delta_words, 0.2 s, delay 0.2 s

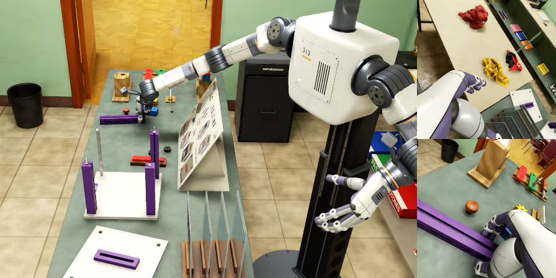R -258 1110 1863, -14 99 -2, -15 0 99, 40, tips 15 19 124, 24 74 125, 6 74 125, -10 40 66, -21 39 60. L 308 712 858, -73 49 48, 31 -39 87, 96, tips 15 12 123, 21 -106 124, 4 -106 125, -13 -107 122, -28 -104 102. Base. Camera 1134, 3 54 84, 100 -5 0

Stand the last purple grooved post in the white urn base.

R down 1 tipaway 0 close 10t500505500i500495500m500495500r499500499l500500500 L right 0 B500500500
